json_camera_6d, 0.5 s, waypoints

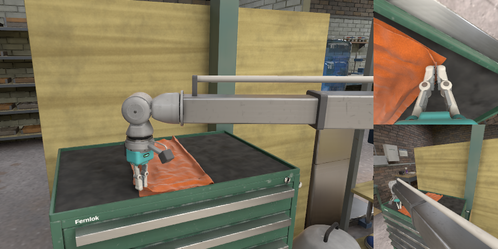R -114 150 703, -1 97 26, -61 20 -77, 2. Camera 1306, 0 -97 -25
{"arm": {"position": [-0.114, 0.150, 0.703], "rotation": [0.792, 0.165, -0.588, -0.611, 0.200, -0.766], "gripper": 0.002}}

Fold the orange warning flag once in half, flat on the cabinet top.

{"arm": {"position": [-0.114, 0.161, 0.705], "rotation": [0.792, 0.165, -0.588, -0.611, 0.199, -0.767], "gripper": 0.000}}
